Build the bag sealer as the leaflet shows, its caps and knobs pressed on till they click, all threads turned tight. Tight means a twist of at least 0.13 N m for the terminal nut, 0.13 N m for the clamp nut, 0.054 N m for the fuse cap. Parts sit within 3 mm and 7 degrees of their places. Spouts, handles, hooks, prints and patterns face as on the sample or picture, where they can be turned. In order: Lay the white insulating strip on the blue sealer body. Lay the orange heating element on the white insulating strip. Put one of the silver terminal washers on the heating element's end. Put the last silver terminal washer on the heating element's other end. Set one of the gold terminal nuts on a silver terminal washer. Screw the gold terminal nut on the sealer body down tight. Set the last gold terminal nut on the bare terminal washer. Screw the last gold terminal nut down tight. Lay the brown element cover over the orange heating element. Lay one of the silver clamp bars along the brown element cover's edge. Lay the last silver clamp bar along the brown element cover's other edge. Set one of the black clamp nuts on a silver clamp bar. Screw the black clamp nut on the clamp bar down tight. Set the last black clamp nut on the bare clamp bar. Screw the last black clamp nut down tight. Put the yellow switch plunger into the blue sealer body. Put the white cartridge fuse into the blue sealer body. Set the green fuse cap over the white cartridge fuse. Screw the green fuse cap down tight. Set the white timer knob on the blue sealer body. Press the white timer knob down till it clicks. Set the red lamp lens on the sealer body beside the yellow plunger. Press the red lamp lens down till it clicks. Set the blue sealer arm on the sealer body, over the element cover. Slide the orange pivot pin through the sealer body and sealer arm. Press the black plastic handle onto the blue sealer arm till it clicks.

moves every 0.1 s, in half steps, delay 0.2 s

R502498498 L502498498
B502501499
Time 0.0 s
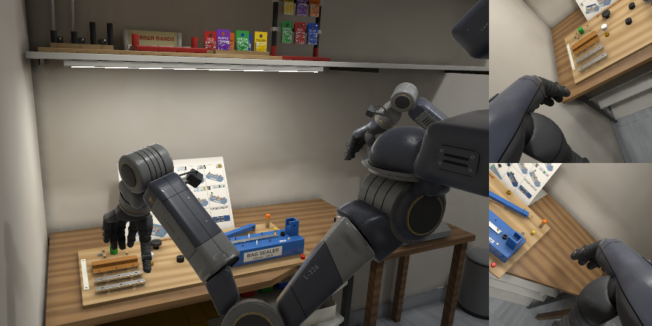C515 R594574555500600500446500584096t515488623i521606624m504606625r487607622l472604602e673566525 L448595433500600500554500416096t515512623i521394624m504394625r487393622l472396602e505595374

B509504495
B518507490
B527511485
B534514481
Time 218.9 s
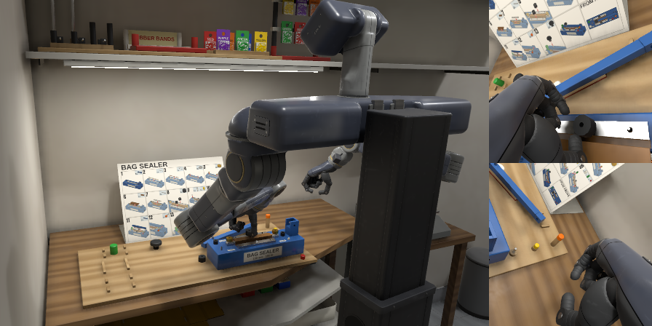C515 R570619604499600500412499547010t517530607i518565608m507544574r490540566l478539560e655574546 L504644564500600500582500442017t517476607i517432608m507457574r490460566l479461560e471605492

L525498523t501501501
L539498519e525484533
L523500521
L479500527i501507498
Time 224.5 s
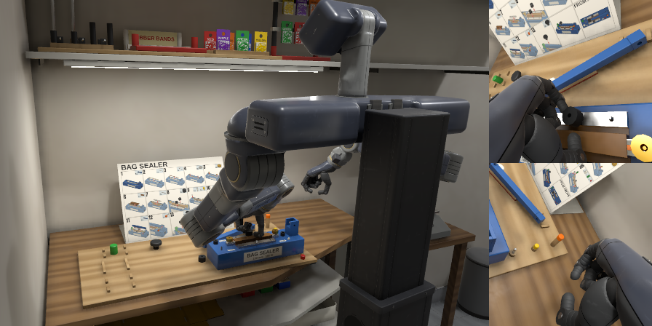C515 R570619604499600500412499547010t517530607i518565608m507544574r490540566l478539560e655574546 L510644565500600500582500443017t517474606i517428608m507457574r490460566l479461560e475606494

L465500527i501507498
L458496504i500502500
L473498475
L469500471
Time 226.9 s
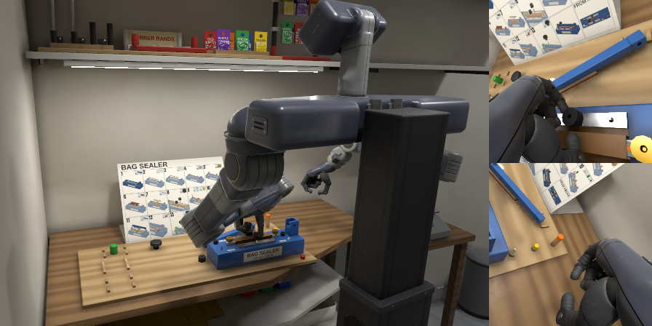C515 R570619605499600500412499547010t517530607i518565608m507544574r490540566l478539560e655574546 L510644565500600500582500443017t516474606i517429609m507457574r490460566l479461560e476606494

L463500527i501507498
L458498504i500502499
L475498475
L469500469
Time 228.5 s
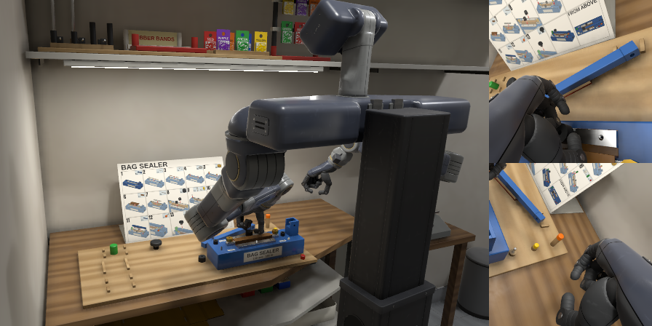C515 R570619605499600500412499547010t517530607i518565608m507544574r490540566l478539560e655574546 L508644570500600500582500442016t517475606i517432607m507457574r490460566l479461560e477604498

L459500474t496498499i500499500
L489500472
L527500469t496495498
L538500491t499499500
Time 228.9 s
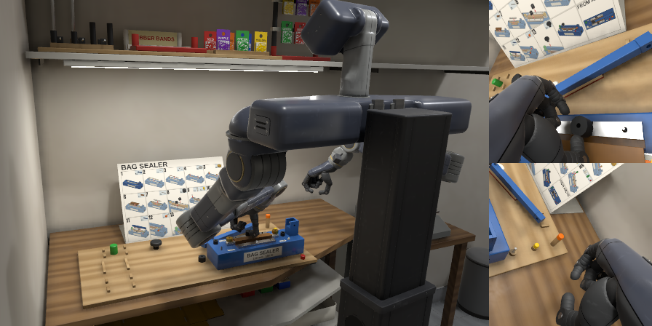C515 R571619604499600500412499547010t517530607i518565608m507544574r490540566l478539560e655573546 L504644564500600500581500442018t518477607i517432608m507457574r490460566l479461560e472605492

L527498519t501500500
L531498523
L537498517
L503498522i501505499e503484520
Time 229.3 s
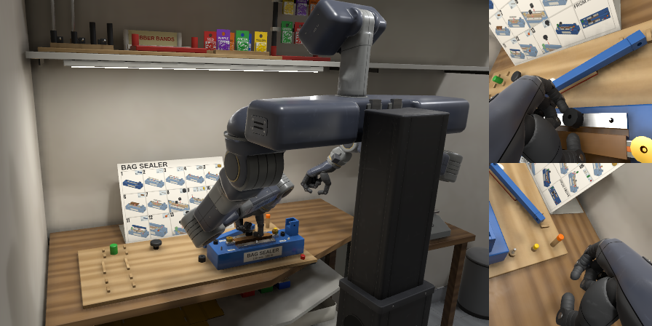C515 R570619605499600500412499547010t517530607i518565608m507544574r490540566l478539560e655573546 L510644565500600500582500443017t516475606i517428608m507457574r490460566l479461560e476606494

L463500525i501507498
L458500504i500502499
L479498477i499500500
L491498476i500499501
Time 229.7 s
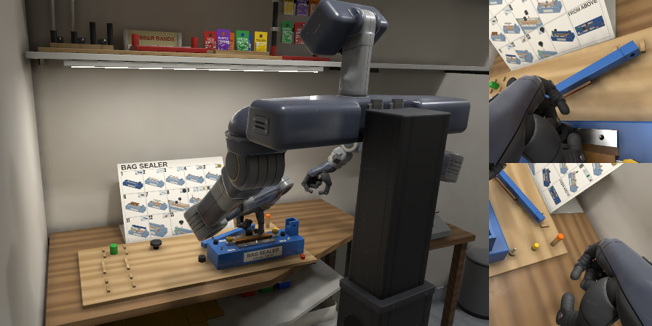C515 R570619605499600500412499547010t517530607i518565608m507544574r490540566l478539560e655574546 L508644570500600500582500442016t517475606i517432607m507457574r490460566l479461560e477603498

hold
Lt497498499
Lt497498499
L492500498t497497499
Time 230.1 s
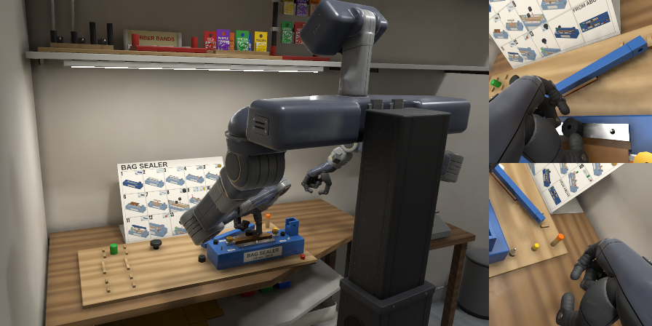C515 R570619604499600500412499547010t517530607i518565608m507544574r490540566l478539560e655573546 L507644567500600500581500442017t519476607i517431608m507457574r490460566l479461560e475605495

L474500493
L461498485
L491498474
L529500469t499495498e510506502
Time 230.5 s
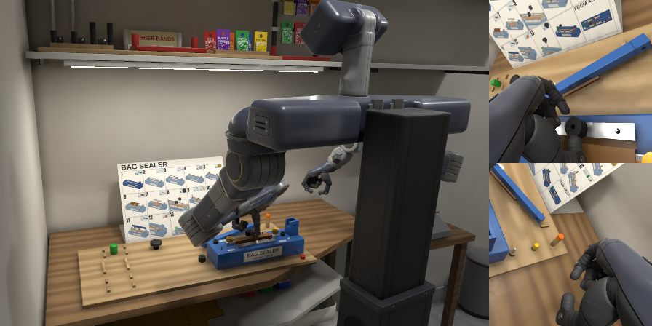C515 R570619604499600500412499547010t517530607i518565608m507544574r490540566l478539560e655573546 L505644566501600500581499442019t517477608i517431608m507457574r490460566l479461560e474605494

L538500489t501500500
L525498519
L531498523
L537498517t501501500i500502499
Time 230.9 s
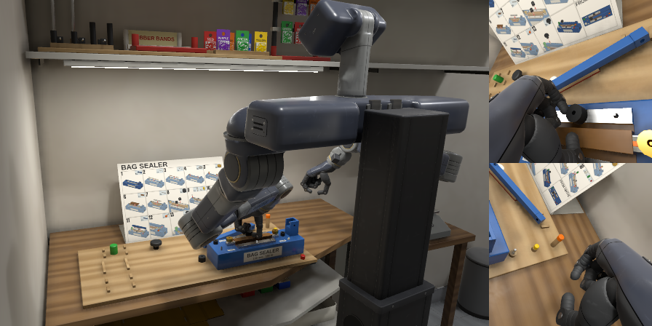C515 R570619605499600500412499547010t517530607i518565608m507544574r490540566l478539560e655574546 L509644563500600500582500442015t516473606i517430608m507457574r490460566l479461560e474606493

L503500522i501505498
L465500525i501507497
L458498504i500502499
L473498477i499500500
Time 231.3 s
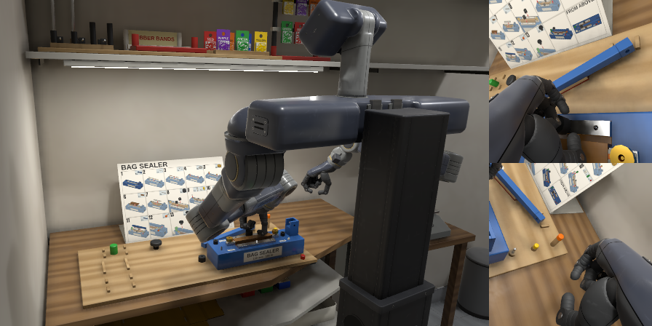C515 R570619605499600500412499547010t517530607i518565608m507544574r490540566l478539560e655574546 L511644569500600500582500442016t517475606i517431608m507457574r490460566l479461560e478604498

L467498471i500499501e475506473
L457500474e471502473
L477500475t494496498
L505500478t493495497
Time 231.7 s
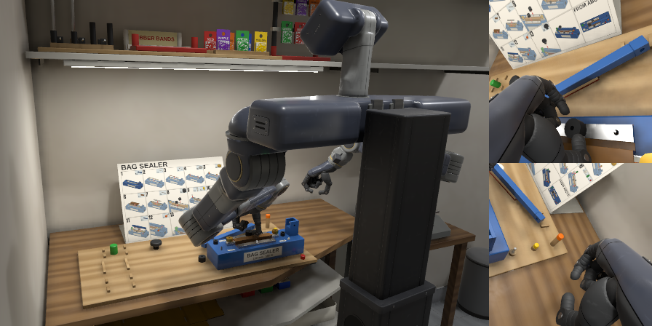C515 R571619604499600500412499547010t517530607i518565608m507544574r490540566l478539560e655573546 L505643566501600500581499441019t522478608i517432608m507457574r490460566l479461560e474605494

L524502497t498498499
L527500517t501500500
L519498515
hold
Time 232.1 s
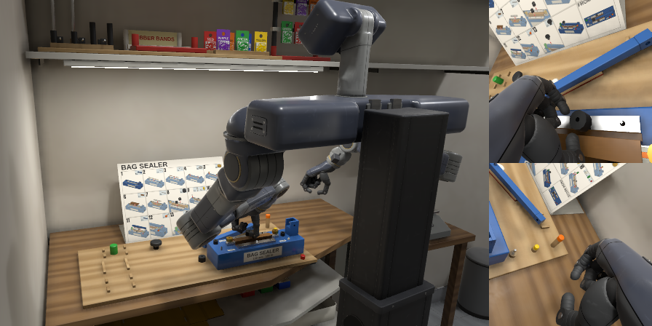C515 R569619605500600500412500547010t517530607i518565608m507544574r490540566l478539560e655573546 L506644564500600500582500442015t516474606i517432608m507457574r490460566l479461560e474606492

hold
hold
hold
hold
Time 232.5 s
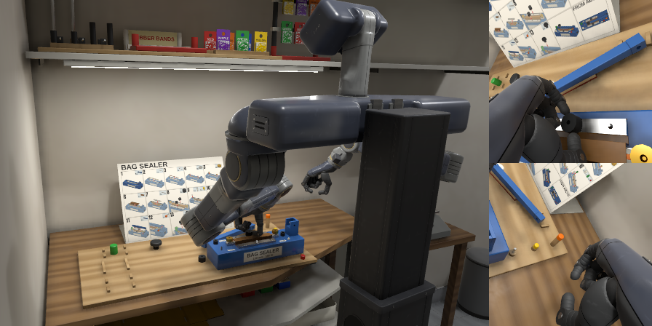C515 R570619604499600500412499547010t517530607i518565608m507544574r490540566l478539560e655574546 L508644566500600500582500442016t517474606i517432608m507457574r490460566l479461560e475605495

Lt500495500i500505500
hold
Li500505500
Li500500499m500500501
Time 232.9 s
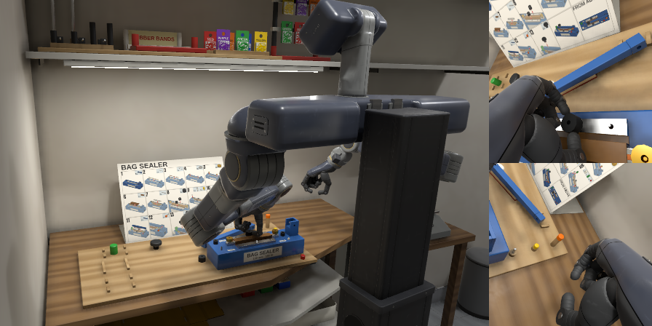C515 R570619605499600500412499547010t517530607i518565608m507544574r490540566l478539560e655573546 L508644566500600500582500442012t517472606i517434608m507457574r490460566l479461560e475605495

Lt501499499i501504498m499500500l500500499
Lt501492496i502511495m500500498r500500497l500500498
Lt502485493i504517491m500500497l501500497
L500498498t502484492i504518490m500500497r500500497
L500498498500506500500t501482491i502519489m500500497r500500497l501499497
L498500498500514500500m500500497r500500497
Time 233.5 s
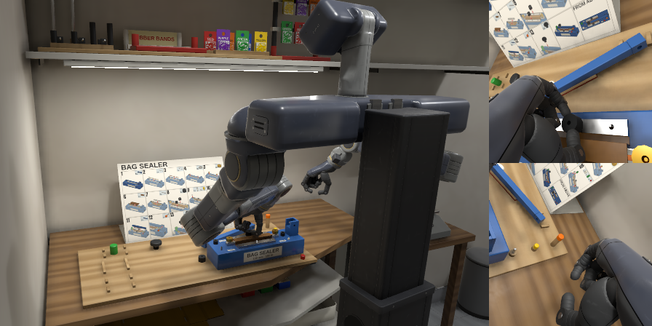C515 R570619605499600500412499547010t517530607i518565608m507544574r490540566l478539560e655573546 L508644566500600500582500442009t518470606i519436608m506457572r490460564l479461558e475605495

L496500496500524500500m500500497r500500497l501500498
L496500498500532500500i503519489m500500497r500500497l500500498
L496500500500536500500e471496481
L496500500500538500500m500500497r500499497l500500498
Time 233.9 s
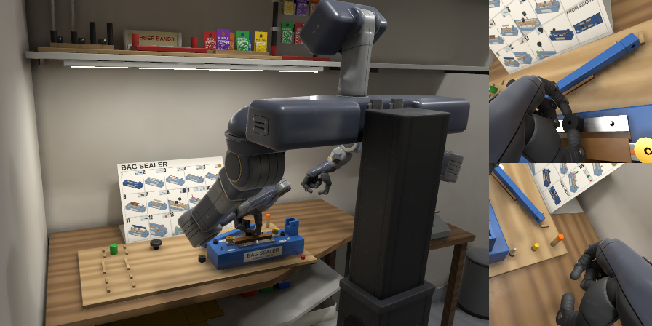C515 R570619604499600500412499547010t517530607i518565608m507544574r490540566l478539560e655573546 L508644566500600500575500434009t519470606i520437608m506457569r490460561l479460555e473605493

L496500498500538500500
L496502500502536500500t500481490m500500497l500499498
L496502500502536500500e471492479
L496500500500538500500m500499498r499499499
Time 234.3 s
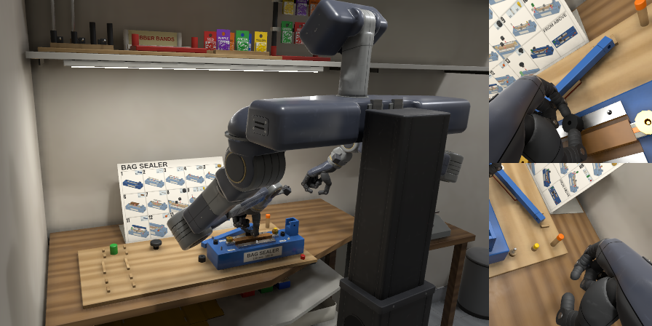C515 R570619604499600500412499547010t517530607i518565608m507544574r490540566l478539560e655574546 L508644566500600499554499416009t520470606i518437608m506457565r490459558l479460553e467605488

L496500500500538500500
L496500500500538500500t499481490m500498499r500498499l500499499
L498500500500538500500
L498500500502538500500e474482487
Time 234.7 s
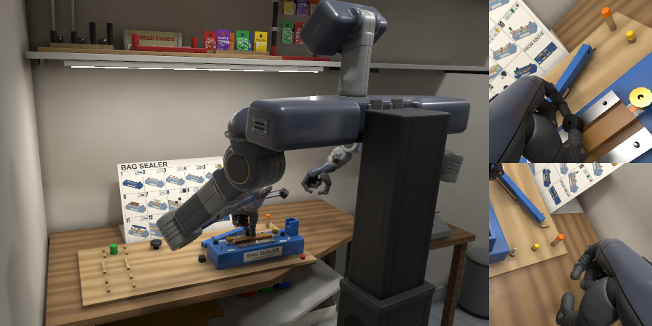C515 R570619604499600500412499547010t517530607i518565608m507544574r490540566l478539560e655574546 L508644566500600500528500404009t520470606i518437608m506456563r490459557l478459551e461603483

L498500500502534500500
L500502500500528500500
L500502500500520500500
hold
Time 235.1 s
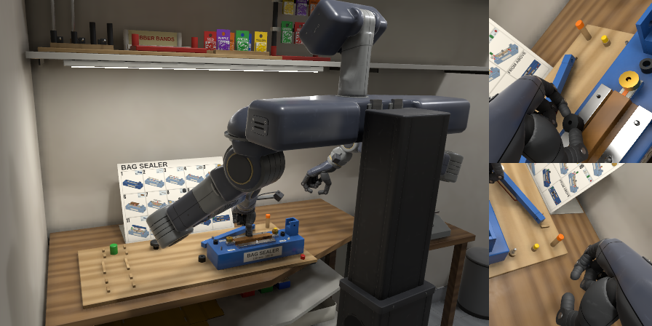C515 R570619604499600500412499547010t517530607i518565608m507544574r490540566l478539560e655574546 L507644567500600500502500400010t521470606i518437608m506455562r490457556l478458551e456600481

hold
L500500498500500500500
Lt496481490i504519488
hold
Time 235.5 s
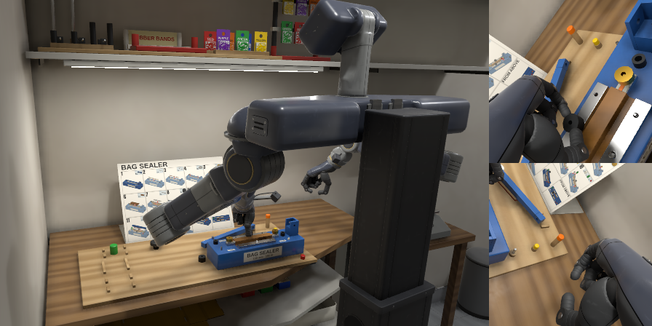C515 R570619604499600500412499547010t517530607i518565608m507544574r490540566l478539560e655574546 L507644567500600500493500400010t522471606i518437608m506455562r490457556l478458551e455599480

hold
L500498498500500500500
hold
hold
hold
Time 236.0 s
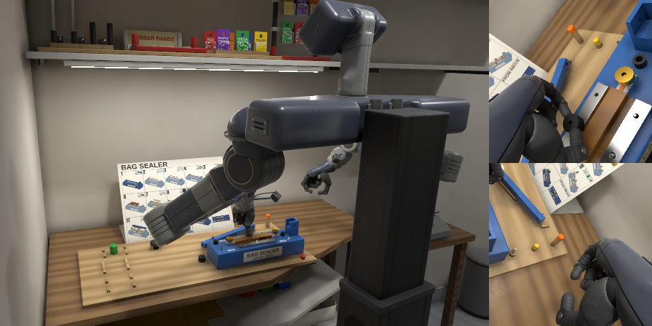C515 R570619604499600500412499547010t517530607i518565608m507544574r490540566l478539560e655574546 L507644567500600499495499400010t522470607i518437608m506455562r490457556l478458551e455599480

Lt497482490
L500500498t497491496i502510495
L502500498502506500500t500501500i500500501
Lt500502500i500498500
L500502498t500503500i500497500
Lt500504500i500496499
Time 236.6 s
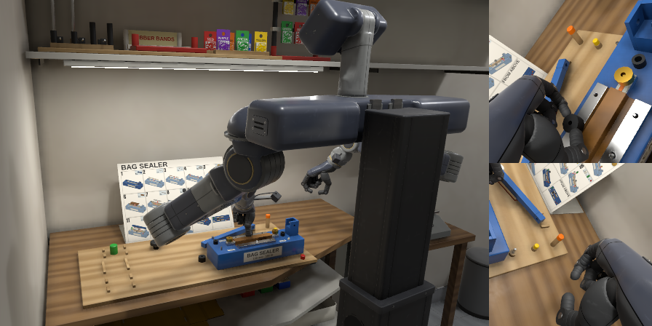C515 R570619604499600500412499547010t517530607i518565608m507544574r490540566l478539560e655574546 L508644567500600500493500400011t521471607i518436609m506455562r490457556l478458551e455599480

Lt500504500
Lt498501500i499497500m500501504r500502502l500501501
Lt497500500m500502507r500502506l501502505
Lt497499500i500499500m500502507r500500505l500501504
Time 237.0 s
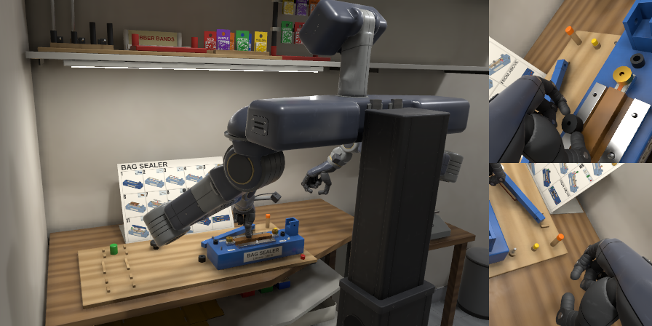C515 R570619605499600500412499547010t517530607i518565608m507544574r490540566l478539560e655574546 L508644567500600500492500400018t522476607i518432608m506455562r490457556l478458551e455599480

L500498498t498500500m500501507r500501503l500501503
Lt498500500i500500499m500500505r500500502l500500503
Ll500500503
Lm500500502r500500502
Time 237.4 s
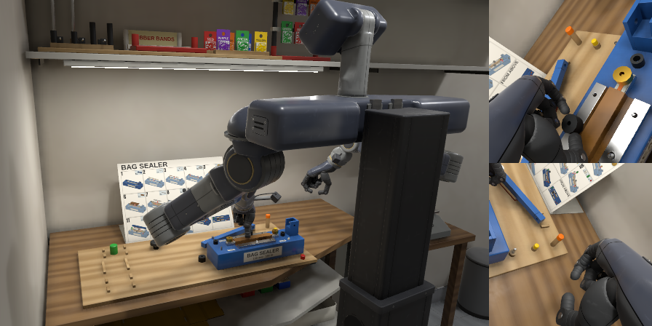C515 R570619605499600500412499547010t517530607i518565608m507544574r490540566l478539560e655574546 L508644567500600500492500400016t518475607i517431608m506457571r490459561l478460555e455599480

Lm500500501r500500502l500500502
Lt500501500i500499500
L494486496500498500500t500502500i500498500r499500502l501500501
L488466494500494500500
L469462483500486500500r500500502l501500501
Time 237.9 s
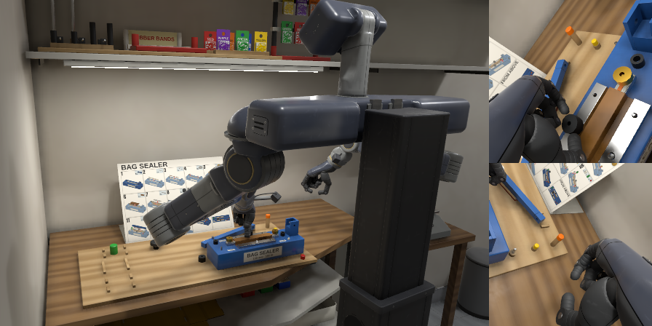C515 R570619605499600500412499547010t517530607i518565608m507544574r490540566l478539560e655574546 L508644567500600500492500400017t517475607i517431607m506457574r490459564l478460558e455599480

L441470470500480500500l500501501e477496463
L421484463500476500500e476500445
L411498461500474500500e482506437
L413512459500474500500e488512434
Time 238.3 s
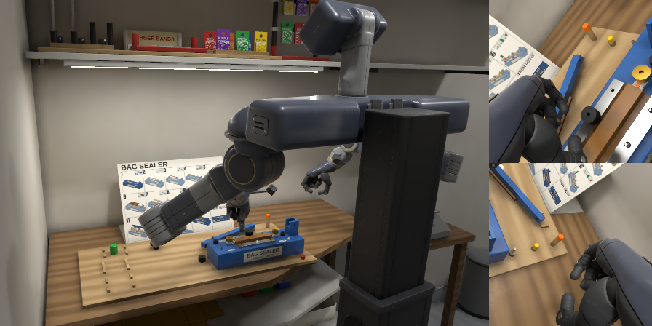C515 R570619605499600500412499547010t517530607i518565608m507544574r490540566l478539560e655574546 L500637564500600500502500400019t517477607i517429608m506457574r490459566l479461559e452598476

L417524461500474500500e496514434
L425534465498474500500
L437544470498476500500
L453548476500480500500
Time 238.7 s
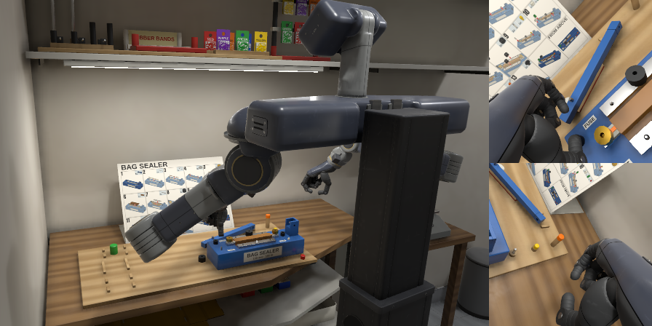C515 R570619604499600500412499547010t517530607i518565608m507544574r490540566l478539560e655574546 L481639555500600501522501403019t517477607i517429608m506457574r490459566l478461560e449600461

L469546485500484500500
L482540491500488502500
L492532496500492502500
L498518498500494500500
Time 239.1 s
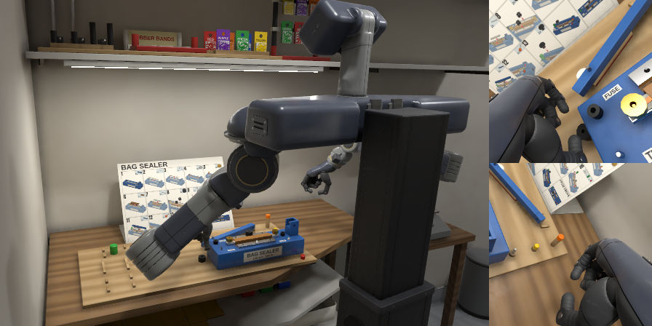C515 R570619604499600500412499547010t517530607i518565608m507544574r490540566l478539560e655574546 L470650550501600500538500407019t517477607i517429608m506457574r490459566l478461560e453605451

L500506498
hold
hold
L500512498e498498500
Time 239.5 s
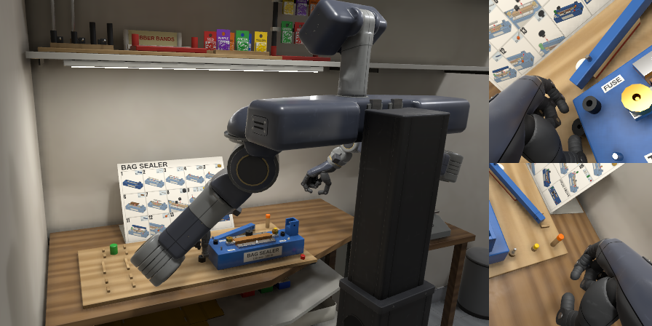C515 R570619604499600500412499547010t517530607i518565608m507544574r490540566l478539560e655574546 L469654550500600500542500409019t517477607i517429608m506457574r490459566l478461560e455607451

L500526498e502502500
L500528498
L500520498
L500510498
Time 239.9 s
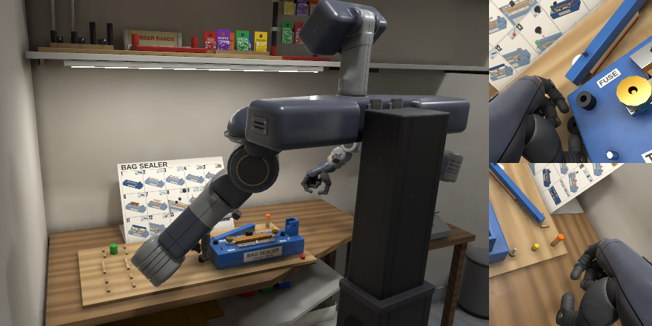C515 R570619604499600500412499547010t517530607i518565608m507544574r490540566l478539560e655574546 L469658550500600500542500409019t517477607i517429608m506457574r490459566l478461560e455608451

hold
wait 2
Lt500495500i500505500
hold
Li500505500
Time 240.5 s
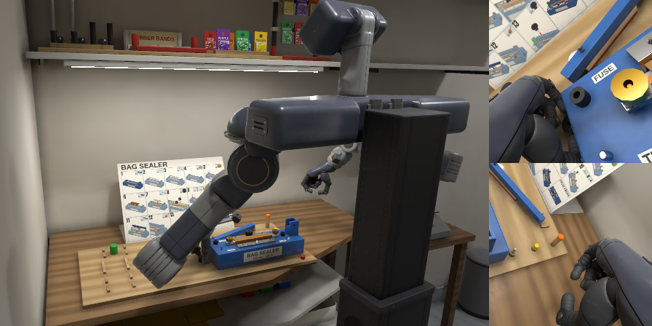C515 R570619604499600500412499547010t517530607i518565608m507544574r490540566l478539560e655574546 L469660550500600500542500409019t517477607i517429608m506457574r490459566l478461560e456608450

Lt500498500i500505500
Li500505500
Li500502500
Lt500500499i500502499r500500499l501500499
